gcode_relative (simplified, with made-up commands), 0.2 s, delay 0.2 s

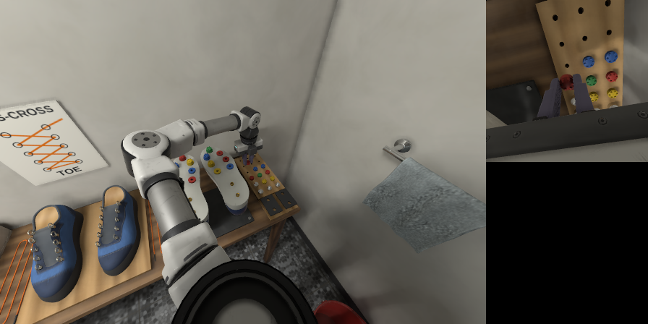R 800 -9 79, 0 0 -100, 44 -90 0, 19. Base. Camera 251 2 640, 70 1 -72, 2 -100 0

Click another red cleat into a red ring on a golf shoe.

G91 G1 X-3.7 Y11.6 Z43.2 A0.0 B0.0 C0.0 S0.4
